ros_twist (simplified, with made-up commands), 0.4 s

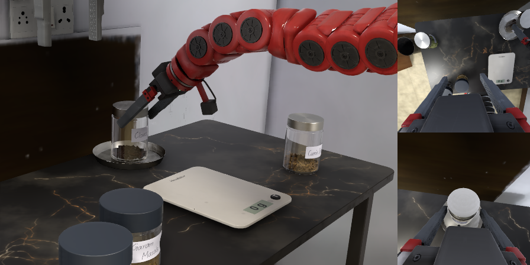R 842 -125 838, 70 4 -71, 6 -100 -1, 80. L 697 173 1047, 0 0 -100, 0 -100 0, 80. Camera 39 737 1180, 57 -76 -30, -79 -61 6

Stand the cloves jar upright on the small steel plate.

right_twist: {linear: {x: -0.139, y: -0.009, z: 0.114}, angular: {x: 0.00, y: 0.00, z: 0.00}}
right_gripper: {position: 0.080}
left_twist: {linear: {x: -0.001, y: -0.002, z: 0.001}, angular: {x: 0.00, y: 0.00, z: 0.00}}
left_gripper: {position: 0.080}
